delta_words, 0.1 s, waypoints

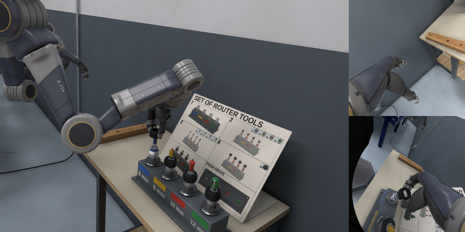R -22 340 783, 0 100 0, -51 0 86, 34, tips 16 20 124, 24 70 125, 6 69 125, -10 43 56, -22 41 51. L -455 310 1253, 0 100 0, -89 0 -45, 96, tips 15 12 123, 21 -106 124, 4 -106 125, -13 -107 122, -28 -104 102. Base. Camera 529, 4 34 94, 99 -11 0

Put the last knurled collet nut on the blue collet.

R up 1 cw 1 close 14t502517496i499491498m500493498r500500500l501499500 L right 0 tipaway 0 B500500500
